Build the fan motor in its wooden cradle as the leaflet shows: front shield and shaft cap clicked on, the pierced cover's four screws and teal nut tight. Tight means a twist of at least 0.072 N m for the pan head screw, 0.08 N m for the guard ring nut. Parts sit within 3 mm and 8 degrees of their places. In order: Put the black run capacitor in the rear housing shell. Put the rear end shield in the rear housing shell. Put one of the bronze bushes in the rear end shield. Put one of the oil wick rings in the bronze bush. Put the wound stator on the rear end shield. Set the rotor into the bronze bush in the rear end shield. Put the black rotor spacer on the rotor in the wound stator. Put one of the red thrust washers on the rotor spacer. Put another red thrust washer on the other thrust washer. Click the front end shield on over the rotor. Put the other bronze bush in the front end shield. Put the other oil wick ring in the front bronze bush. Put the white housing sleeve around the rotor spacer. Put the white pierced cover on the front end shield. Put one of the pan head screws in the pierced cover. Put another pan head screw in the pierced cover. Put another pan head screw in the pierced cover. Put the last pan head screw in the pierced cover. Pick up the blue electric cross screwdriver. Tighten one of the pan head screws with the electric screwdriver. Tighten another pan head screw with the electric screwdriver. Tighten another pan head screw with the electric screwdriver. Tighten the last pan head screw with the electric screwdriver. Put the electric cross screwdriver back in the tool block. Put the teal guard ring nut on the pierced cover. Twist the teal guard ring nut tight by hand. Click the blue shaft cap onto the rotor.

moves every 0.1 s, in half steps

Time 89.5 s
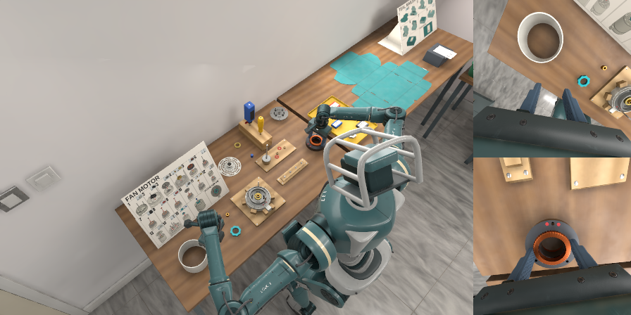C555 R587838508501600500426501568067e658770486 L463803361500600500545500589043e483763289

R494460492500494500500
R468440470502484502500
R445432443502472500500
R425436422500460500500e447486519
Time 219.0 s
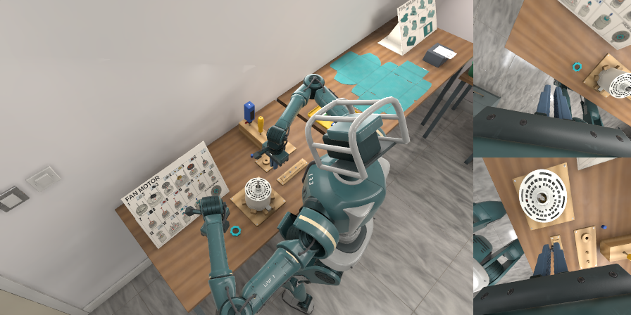C555 R523794439501600501435500576008e564737502 L470774358500600500548500588009e486734285

R412468423e408474429
R412482423
R420506428
R449548457
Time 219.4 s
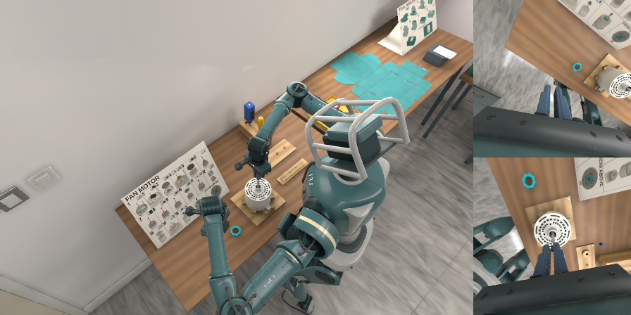C555 R505790423502600501435501576008e546734486 L470774358500600500548500588009e485734285

R481582487
R498578502
R500554504
R500528502
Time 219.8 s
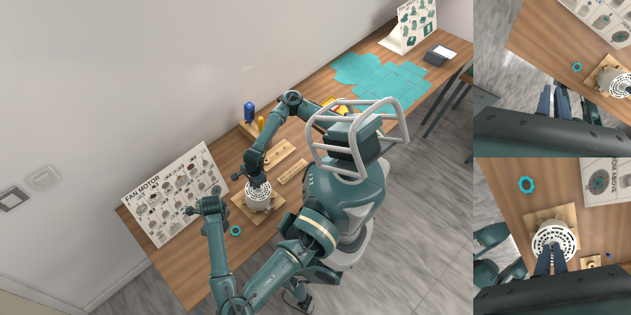C555 R503805421501600500435500576008e543741484 L470774358500600500548500588009e485734285

hold
hold
hold
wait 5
R498506498502500502500
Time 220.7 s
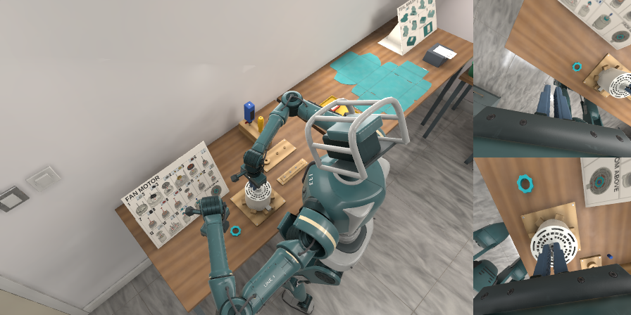C555 R503806421501600500435500576008e544742484 L470774358500600500548500588009e486734285

R496514494504500504500
R498526494
R500532498
R500522500
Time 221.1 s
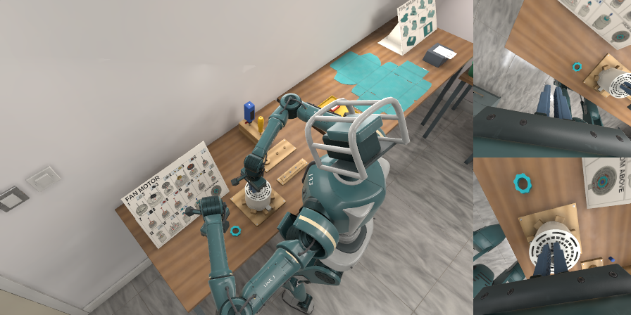C555 R502810420499600502434498576008e543744483 L470774358500600500548500588009e486734285

hold
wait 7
R500502500
R500506500502500502500
R500510500
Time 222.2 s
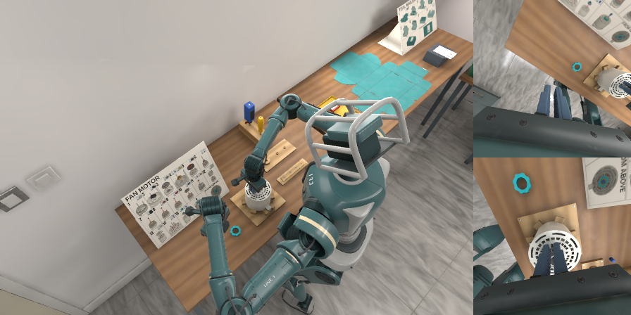C555 R502812420498600503435497576008e542745483 L470774358500600500548500588009e486734285

R502510500500500502500
R500510500
R500510500
R500510500
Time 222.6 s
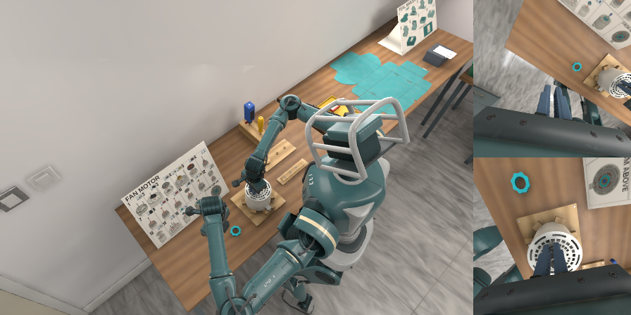C555 R502814420498600503435497576008e543746483 L470774358500600500548500588009e486734285

R500510500
R500508500
hold
hold
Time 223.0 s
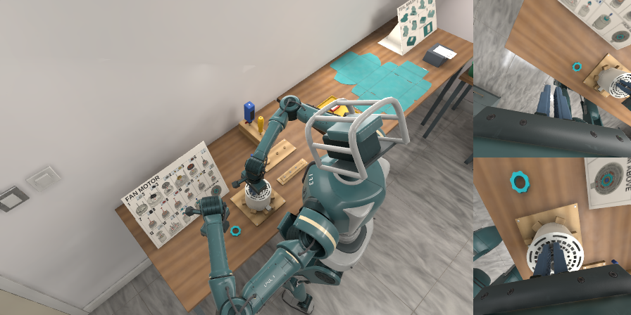C555 R502815420498600502435497576008e543746483 L470774358500600500548500588009e486734285

R500502500502500500510
R500502500502500500506
hold
hold
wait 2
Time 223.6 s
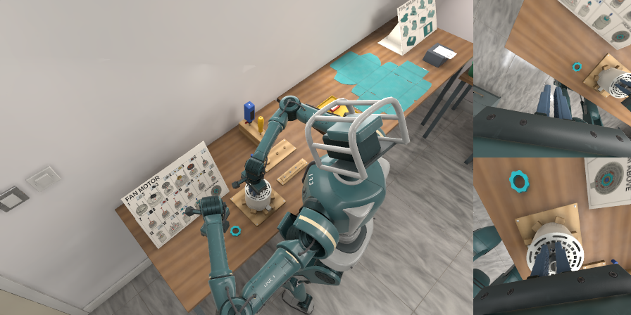C555 R502816420498600503435496576014e542746482 L470774358500600500548500588009e486734285

R500480500
R500458502498500500509
R504428504
R515410511
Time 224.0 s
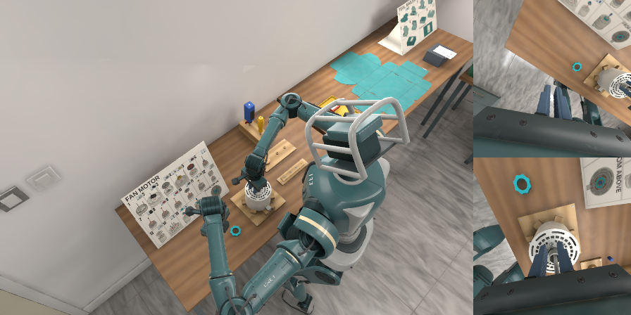C555 R503808420498600502435497576023e543742484 L470774358500600500548500588009e486734285

R538412534
R565432556
R584458573500500498500
R591480579
